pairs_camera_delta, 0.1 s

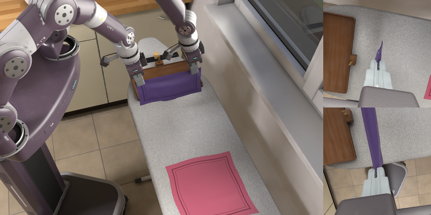R -78 -94 1217, 20 57 80, 29 74 -60, 2. L 119 -140 1255, 19 57 80, 29 74 -60, 2. Base. Camera 1975, 0 -63 -78

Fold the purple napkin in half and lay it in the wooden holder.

R: position x=+1 y=-1 z=+2 rotation rx=-0.1 ry=-0.1 rz=+0.1 | L: position x=+1 y=-1 z=+2 rotation rx=-0.1 ry=+0.0 rz=+0.0 grip=-2 | base forward=-20 left=+49 turn_left=+0.0
